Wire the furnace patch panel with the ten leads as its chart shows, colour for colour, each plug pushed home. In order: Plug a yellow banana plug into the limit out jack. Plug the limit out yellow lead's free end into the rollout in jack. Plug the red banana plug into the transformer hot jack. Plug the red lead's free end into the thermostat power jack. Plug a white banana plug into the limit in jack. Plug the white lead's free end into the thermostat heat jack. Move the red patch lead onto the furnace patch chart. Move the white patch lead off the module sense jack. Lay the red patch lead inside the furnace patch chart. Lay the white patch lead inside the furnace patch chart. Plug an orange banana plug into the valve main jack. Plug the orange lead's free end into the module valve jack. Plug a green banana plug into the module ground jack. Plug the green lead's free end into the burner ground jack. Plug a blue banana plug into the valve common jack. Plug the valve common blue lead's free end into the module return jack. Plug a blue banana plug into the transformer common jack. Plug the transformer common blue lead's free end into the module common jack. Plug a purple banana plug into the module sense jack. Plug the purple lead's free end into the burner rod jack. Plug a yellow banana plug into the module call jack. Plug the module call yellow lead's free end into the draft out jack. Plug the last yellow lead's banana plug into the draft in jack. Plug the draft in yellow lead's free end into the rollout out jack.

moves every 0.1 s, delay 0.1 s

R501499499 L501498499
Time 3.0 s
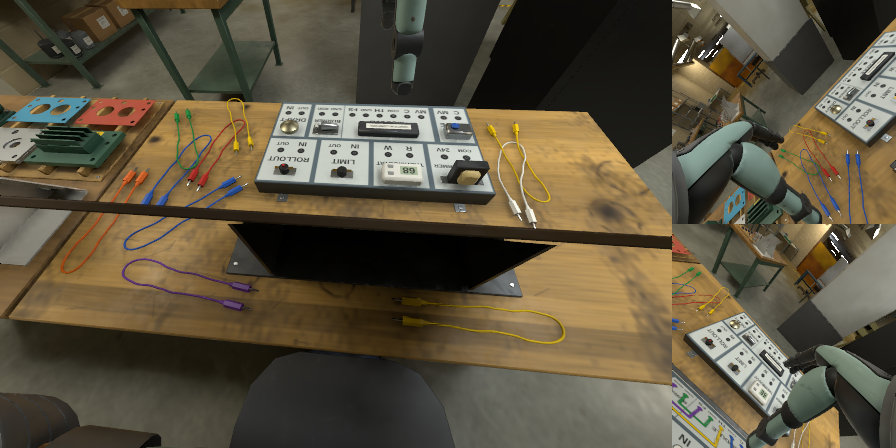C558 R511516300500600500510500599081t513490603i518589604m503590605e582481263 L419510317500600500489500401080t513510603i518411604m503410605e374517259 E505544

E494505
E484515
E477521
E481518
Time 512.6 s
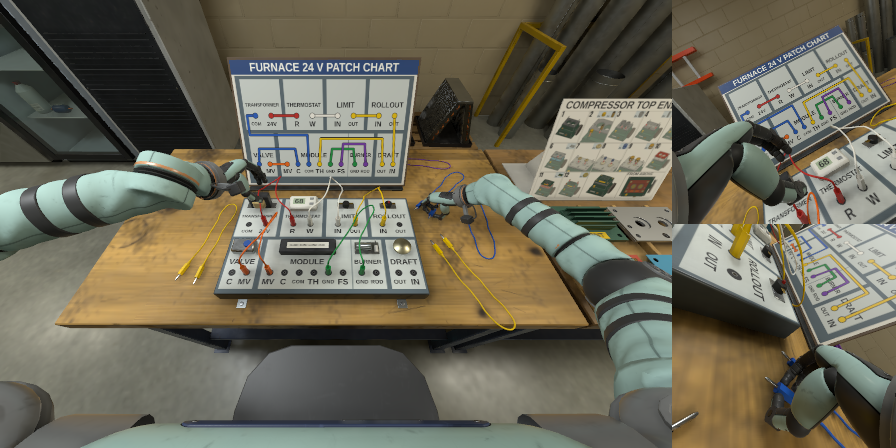C554 R578641363500600500431500572005t514525590i515549592m505536562e610581278 L458589342536592517504516401037t512485604i520436605m505436605e376554277 E500549

Rt501507497i501495497
Rt501507498i501494497m500500497
Rm500500497
hold
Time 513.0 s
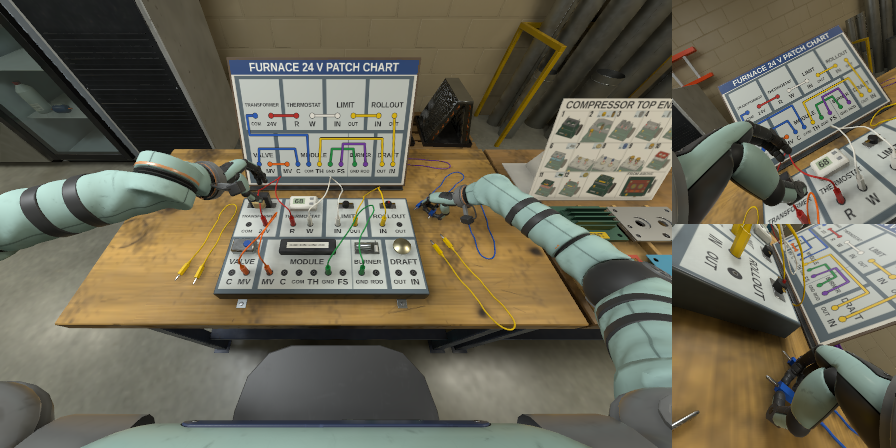C554 R578642362500600500431500572003t515527590i515548591m506537559e610581278 L458589342536592517504516401037t512485604i520436605m505436605e376554277 E500549

Rt501507497m500500497
hold
R500497499
R499496499m500500498
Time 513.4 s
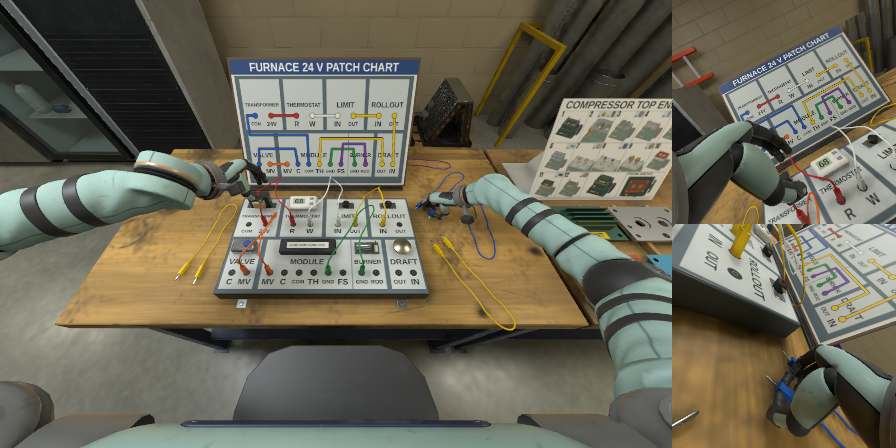C554 R578641362500600500431500572003t515527590i516548591m506537556e610581278 L458589342536592517504516401037t512485604i520436605m505436605e376554277 E500549

R499493499
R500490499
R500485499m500501498
R500479499501499499500
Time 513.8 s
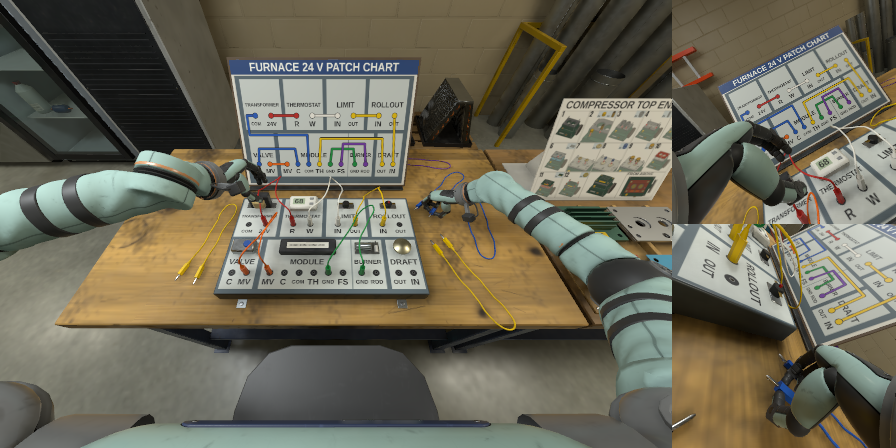C554 R578639362500600500431500572003t515527590i516548591m506537554e611580277 L458589342536592517504516401037t512485604i520436605m505436605e376554277 E500549

R499471498503496497500
R498464497505494496500
R498458496507492495500
R498453496509490494500
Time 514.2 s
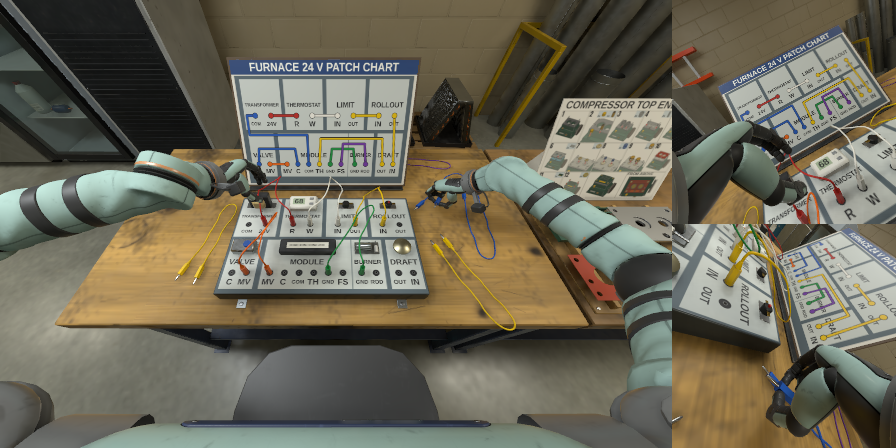C554 R577625362505600506426499567003t515527590i516548591m506538553e615574276 L458589342536592517504516401037t512485604i520436605m505436605e376554277 E500549

R497450496510489493500e511475498
R497449495511488492500
R497449495511488493500
R497448495511488493500
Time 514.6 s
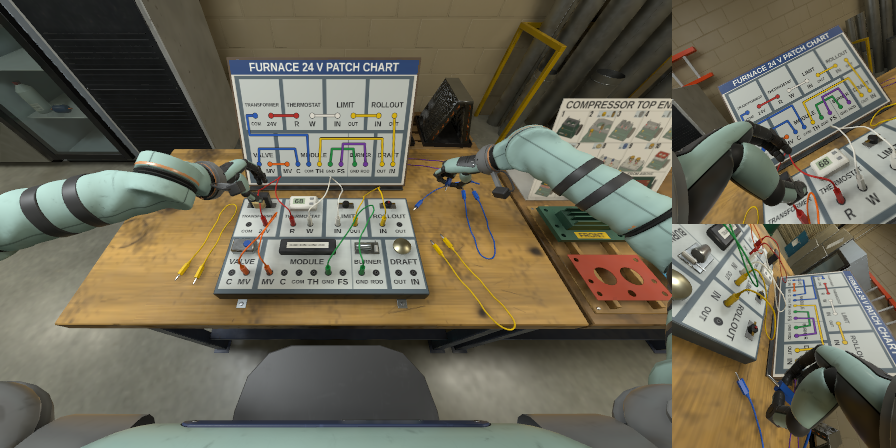C554 R577603361514596524416499554003t515527590i516548591m506538553e620563274 L458589342536592517504516401037t512485604i520436605m505436605e376554277 E500549

R498448495512488494500
R498449495512488495500
R498449495512488496500
R498449495513488496500
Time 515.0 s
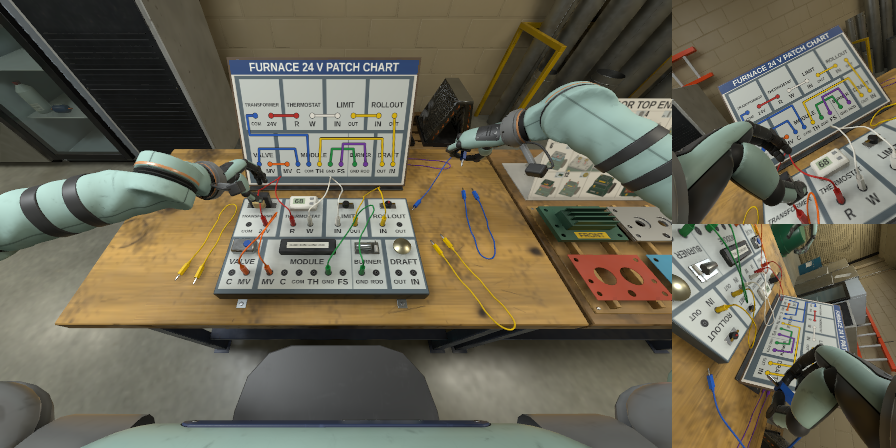C554 R576580360516588544407499537003t515527590i516548591m506538553e624554271 L458589342536592517504516401037t512485604i520436605m505436605e376554277 E500549

R498450495513488496500
R498449496513488497500
R499449496513488498500
R499450495514488499500
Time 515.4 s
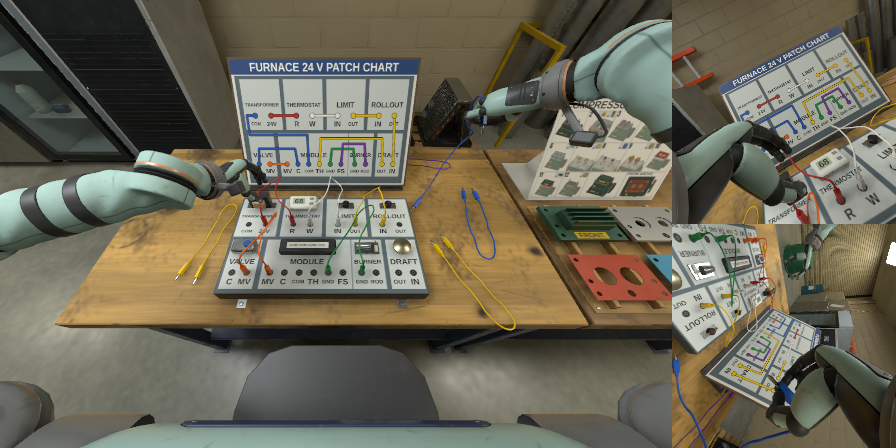C554 R575558359511576564402499518003t515527590i516548591m506538553e625547269 L458589342536592517504516401037t512485604i520436605m505436605e376554277 E500549

R499450495514488499500
R499450496513488499500
R497451496513488500500
R494453495513488501500
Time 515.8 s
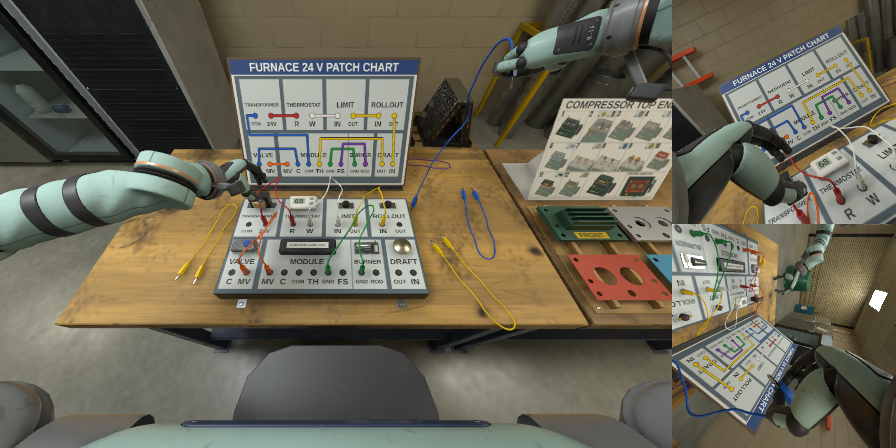C554 R574535358499561579400499499003t515527590i516548591m506538553e625544269 L458589342536592517504516401037t512485604i520436605m505436605e376554278 E500549

R489456495511489501500
R482460494509489501500
R471467492506489500500
R463472491503489500500
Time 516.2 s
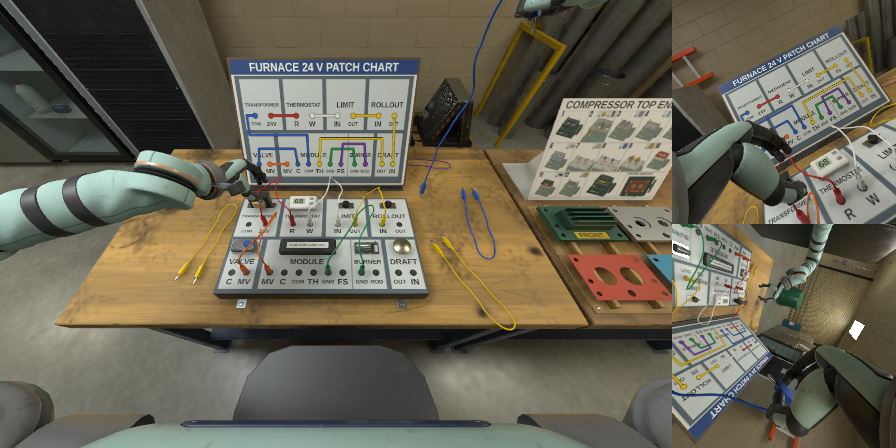C554 R567517356483549586402499481003t515527590i516548591m506538553e622541275 L458589342536592517504516401037t512485604i520436605m505436605e376554277 E500549

R458476491502490500500
R454478491501490501500
R453479490500489501500
R453479489500489500500
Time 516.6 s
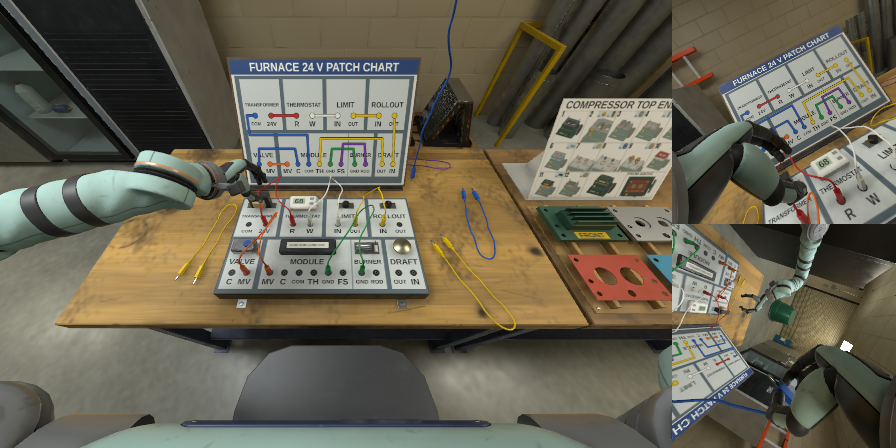C554 R547507353470547583406500466003t515527590i516548591m506538553e614536285 L458589342536592517504516401037t512485604i520436605m505436605e376554277 E500549

R454478490501489500500i501495499
R455478490500490501500
R459481490500491501500t500508496
R464484491501492500500
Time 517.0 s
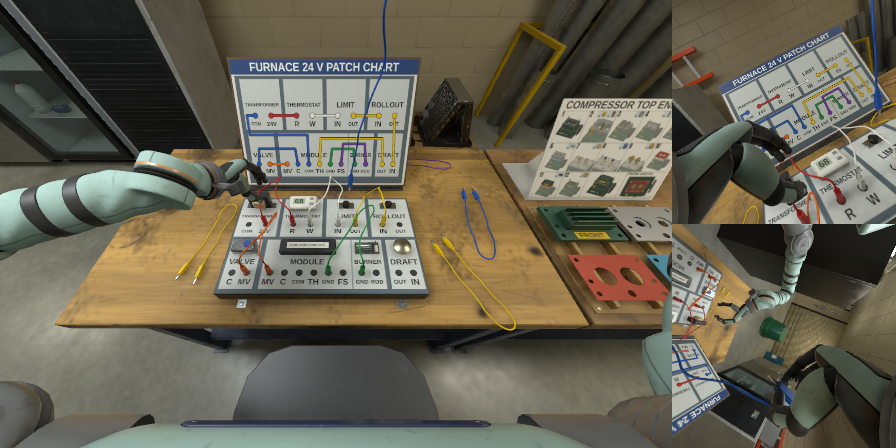C554 R526498349457548577413500451003t515527590i516548592m506538553e602529295 L458589342536592517504516401037t512485604i520436605m505436605e376554277 E500549

R475488494501494500500i501494497e482490509
R486492496500496501500e490495505
Re495498502
R500498498
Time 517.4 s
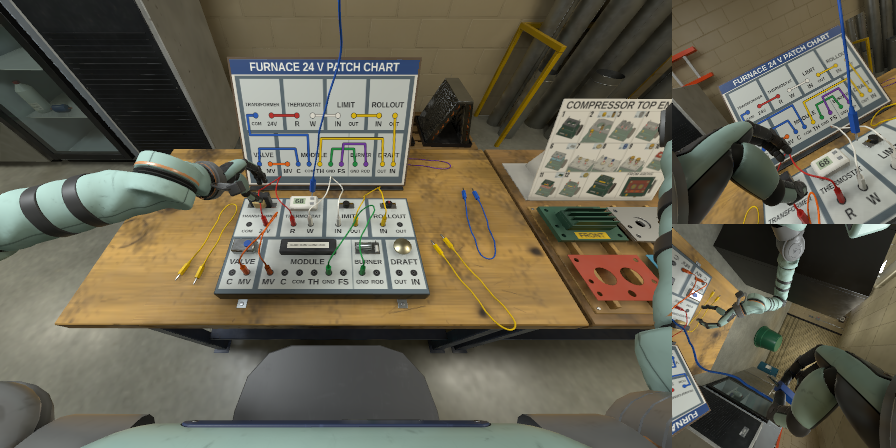C554 R516494347451547573417500444003t514528590i516548592m506538553e594524299 L458589342536592517504516401037t512485604i520436605m505436605e377554277 E500549

hold
hold
R501498499
hold
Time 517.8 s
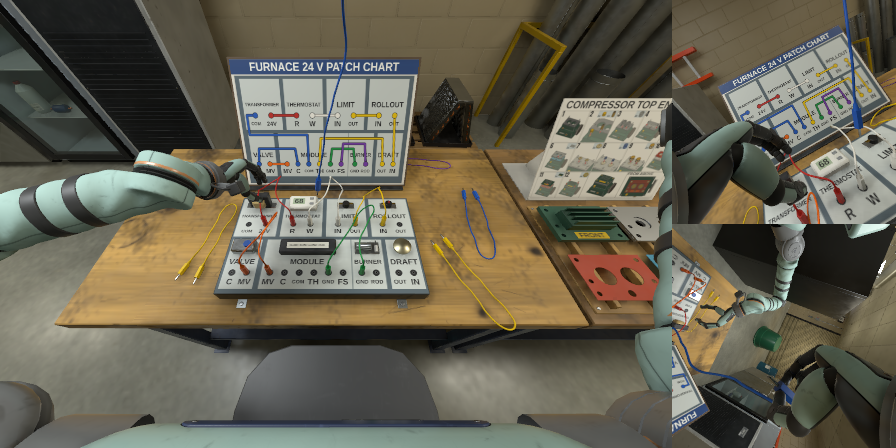C554 R516494347451547573417500444003t514528590i516548592m506538553e593524299 L458589342536592517504516401037t512485604i520436605m505436605e376553277 E500549

hold
hold
hold
hold
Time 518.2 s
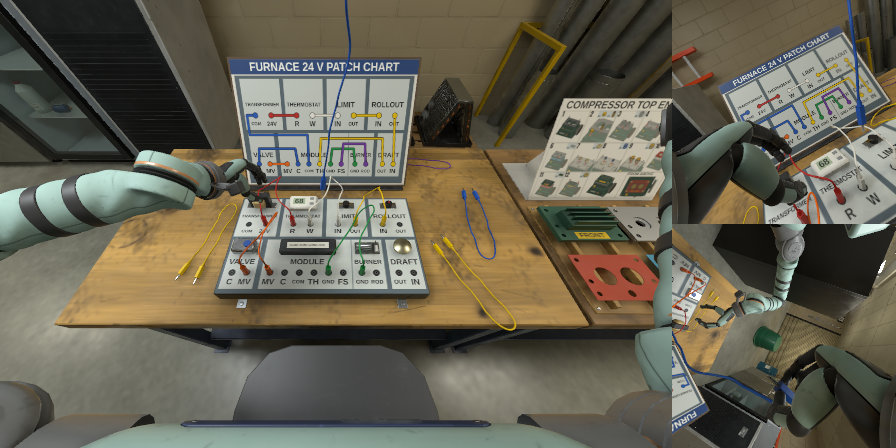C554 R516494347451547573417499444003t514528590i516548592m506538553e593524299 L458589342536592517504516401037t512485604i520436605m505436605e376553277 E500549

hold
hold
hold
hold
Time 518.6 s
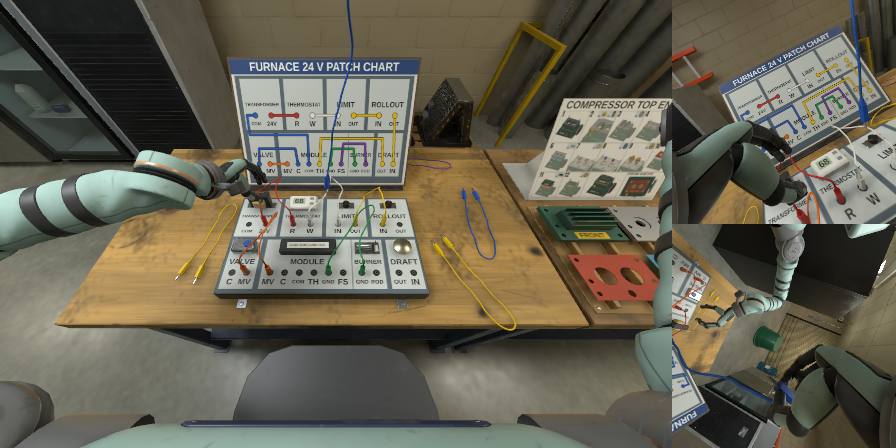C554 R516494347451547573417499444003t514528590i516548592m506538553e594524299 L458589342536592517504516401037t512485604i520436605m505436605e376553277 E500549

hold
hold
hold
hold
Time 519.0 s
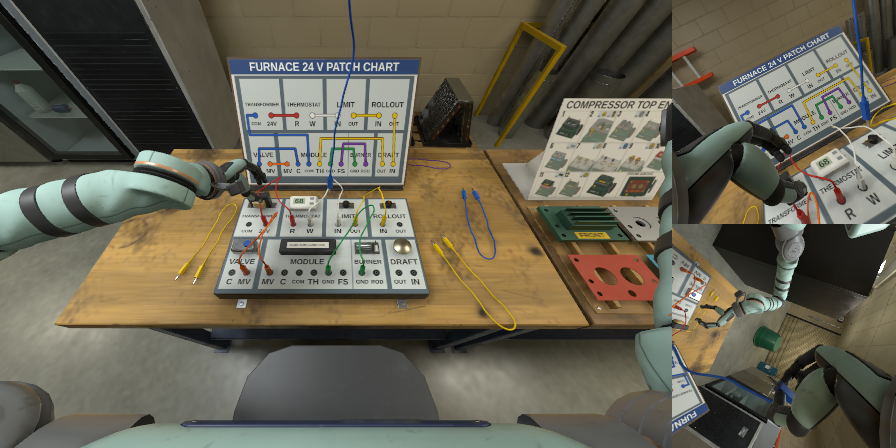C554 R516494347451547573417499444003t514528590i516548592m506538553e594524299 L458589342536592517504516401037t512485604i520436605m505436605e376553277 E500549

hold
hold
hold
hold
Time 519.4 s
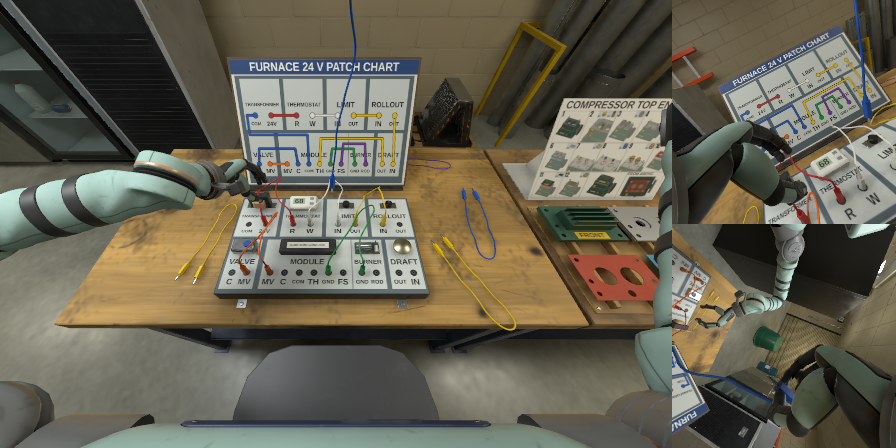C554 R516494347451547573417499444003t514528590i516548592m506538553e594524299 L458589342536592517504516401037t512485604i520436605m505436605e376553277 E500549

hold
hold
hold
hold
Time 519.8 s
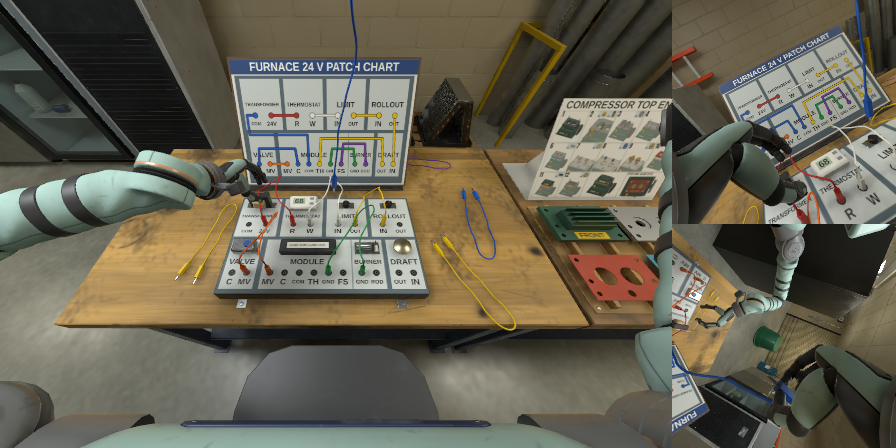C554 R516494347451547573417499444003t514528590i516548592m506538553e594524299 L458589342536592517504516401037t512485604i520436605m505436605e376553277 E500549

hold
hold
hold
hold
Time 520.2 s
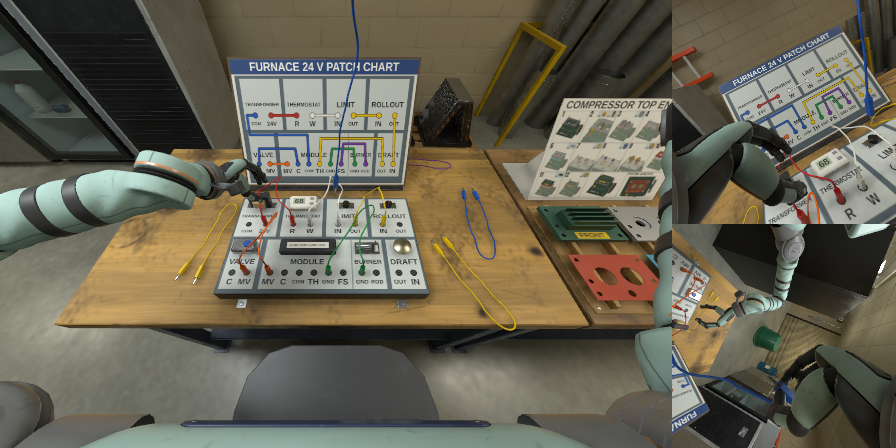C554 R516494347451547573417499444003t514528590i516548592m506538553e594524299 L458589342536592517504516401037t512485604i520436605m505436605e376553277 E500549

hold
hold
hold
hold
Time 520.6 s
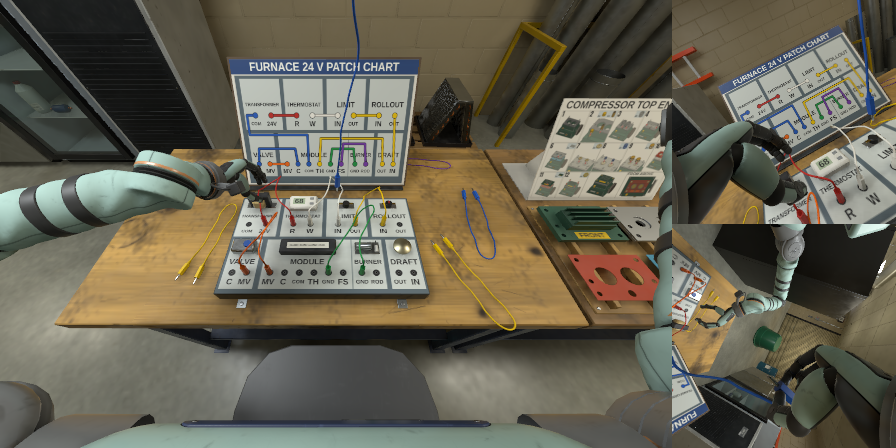C554 R516494347451547573417499444003t514528590i516548592m506538553e594524299 L458589342536592517504516401037t512485604i520436605m505436605e376553277 E500549

hold
hold
hold
hold
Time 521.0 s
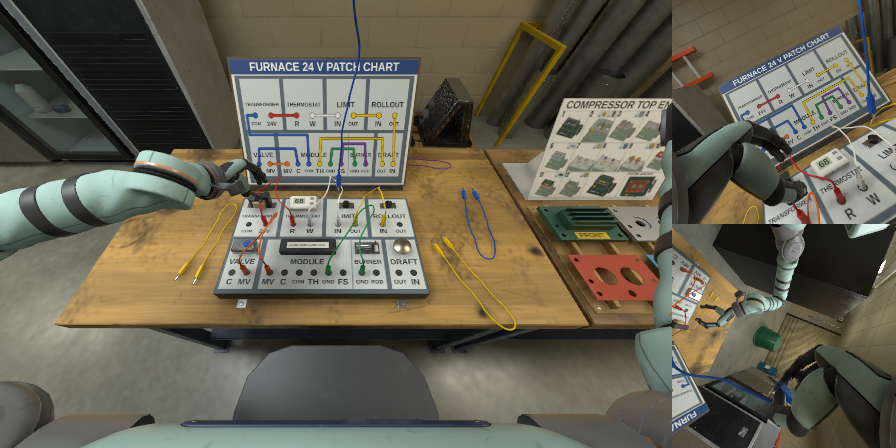C554 R516494347451547573417499444003t514528590i516548592m506538553e594524299 L458589342536592517504516401037t512485604i520436605m505436605e376553277 E500549

Rt502508497i501493497
hold
hold
hold
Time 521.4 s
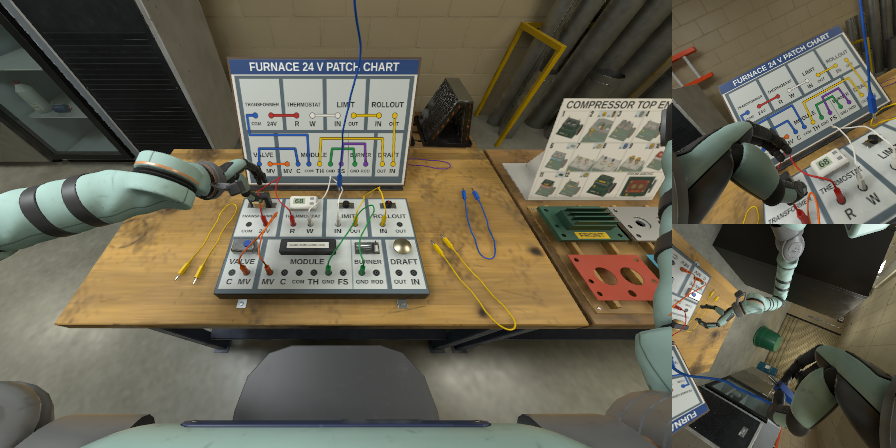C554 R516494347451547573417499444003t515528590i516548592m506538553e594524299 L458589342536592517504516401037t512485604i520436605m505436605e376553277 E500549

hold
hold
hold
hold
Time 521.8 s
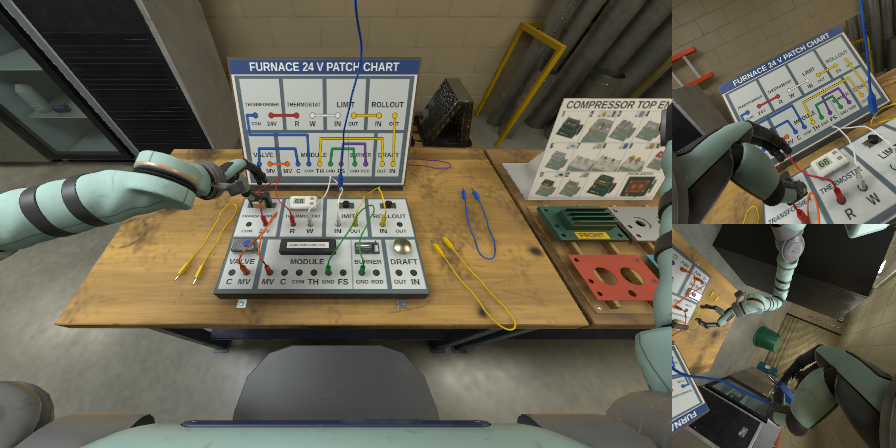C554 R516494347451547573417499444003t515528590i516548592m506538553e594524299 L458589342536592517504516401037t512485604i520436605m505436605e376553277 E500549

hold
hold
hold
hold
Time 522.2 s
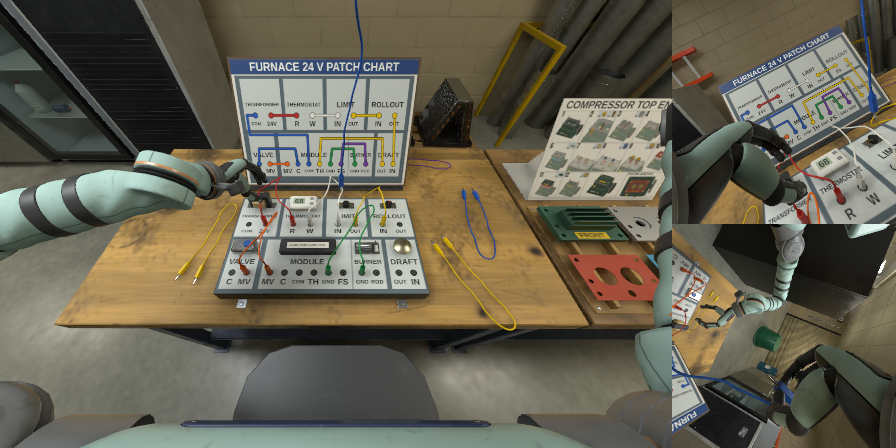C554 R516494347451547573417499444003t515528590i516548592m506538553e594524299 L458589342536592517504516401037t512485604i520436605m505436605e376553277 E500549

hold
hold
hold
hold
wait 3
